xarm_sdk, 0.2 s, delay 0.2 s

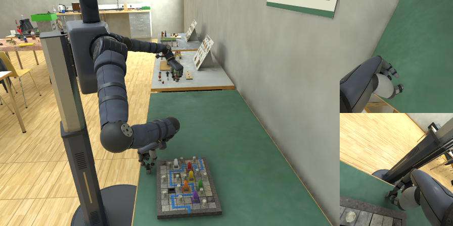R 152 -296 44, 0 0 -100, -86 51 0, 2, tips 15 34 124, 16 58 125, 6 44 72, -10 40 63, -21 39 57. L 601 399 143, 0 0 -100, -37 93 0, 8, tips 15 -30 124, 15 -64 126, 6 -43 74, -10 -40 66, -21 -39 60. Base. Camera -73 -1124 732, 33 82 -46, 92 -39 -3
right.set_servo_cartesian([151.7, -296.3, 43.8, -180.0, 0.2, -120.5])
right.set_gripper_position(13)
right.move_thumb(15.1, 34.5, 124.0)
right.move_index(16.1, 58.4, 125.0)
right.move_middle(6.3, 43.6, 71.5)
right.move_ring(-9.9, 40.1, 63.4)
right.move_little(-21.3, 39.3, 57.3)
left.set_servo_cartesian([600.8, 399.0, 142.7, -179.8, -0.1, -158.5])
left.set_gripper_position(72)
left.move_thumb(15.3, -30.3, 124.1)
left.move_index(15.3, -63.6, 125.7)
left.move_middle(6.2, -43.4, 74.2)
left.move_ring(-10.0, -40.3, 66.3)
left.move_little(-21.5, -38.8, 59.8)
base.move(0.0, 0.0, 0.0)

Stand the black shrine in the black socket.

right.set_servo_cartesian([154.3, -307.9, 72.1, -180.2, -0.2, -126.3])
right.set_gripper_position(0)
right.move_thumb(17.0, 50.6, 118.3)
right.move_index(19.1, 42.4, 119.0)
right.move_middle(6.3, 43.7, 66.7)
right.move_ring(-9.8, 40.0, 58.8)
right.move_little(-20.8, 39.3, 54.6)
left.set_servo_cartesian([600.8, 399.1, 142.8, -179.8, -0.1, -158.5])
left.move_thumb(15.4, -30.2, 124.1)
left.move_index(15.2, -63.5, 125.6)
left.move_middle(6.1, -43.4, 73.8)
left.move_ring(-10.0, -40.4, 66.3)
left.move_little(-21.3, -38.7, 59.9)
base.move(0.1, 0.0, 0.0)
